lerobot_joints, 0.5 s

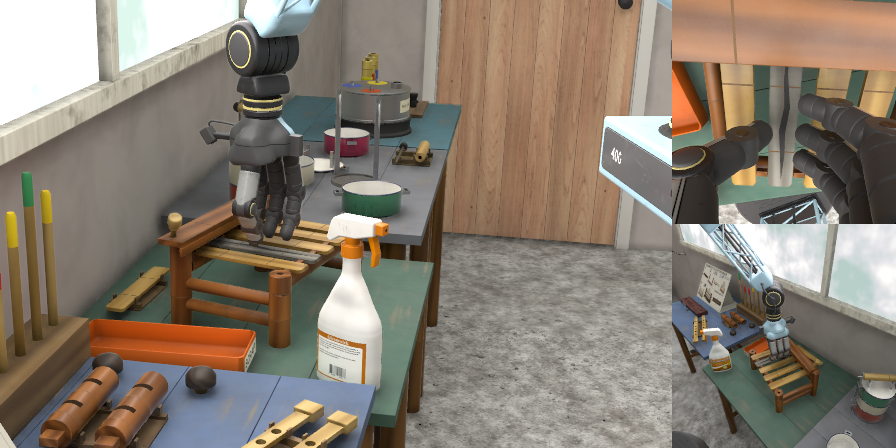R joints 11 47 -25 105 32 35 64, 623 -322 145, 0 0 -100, -51 -86 0, 21, tips 0 -23 176, 30 21 178, 0 21 178, -30 21 178. Torso joints 469. Camera 698 1229 654, -12 -94 -31, -99 11 3
{"j1.pos": 10.9, "j2.pos": 47.2, "j3.pos": -24.8, "j4.pos": 105.3, "j5.pos": 32.4, "j6.pos": 34.9, "j7.pos": 64.4, "grip.pos": 14, "thumb_x.pos": 0.0, "thumb_y.pos": -23.0, "thumb_z.pos": 175.7, "index_x.pos": 30.3, "index_y.pos": 21.0, "index_z.pos": 177.9, "middle_x.pos": 0.0, "middle_y.pos": 20.8, "middle_z.pos": 178.2, "ring_x.pos": -30.3, "ring_y.pos": 20.9, "ring_z.pos": 178.0, "t1.pos": 468.7}

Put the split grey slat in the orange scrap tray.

{"j1.pos": 11.5, "j2.pos": 48.3, "j3.pos": -24.2, "j4.pos": 105.0, "j5.pos": 32.9, "j6.pos": 34.1, "j7.pos": 64.0, "grip.pos": 14, "thumb_x.pos": 0.0, "thumb_y.pos": -23.5, "thumb_z.pos": 175.9, "index_x.pos": 30.3, "index_y.pos": 21.8, "index_z.pos": 178.5, "middle_x.pos": 0.0, "middle_y.pos": 20.7, "middle_z.pos": 177.7, "ring_x.pos": -30.3, "ring_y.pos": 21.5, "ring_z.pos": 178.5, "t1.pos": 468.7}
